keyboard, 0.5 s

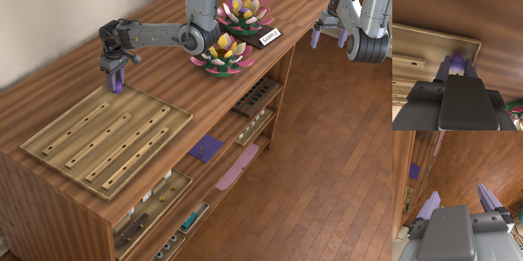R 536 895 1447, 0 100 0, 99 0 14, 94. L -227 1034 1325, 0 100 0, 53 0 85, 36. Base. Camera 1071, 4 69 73, 100 -6 0

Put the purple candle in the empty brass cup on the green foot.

L> d11 r44 w6 x9
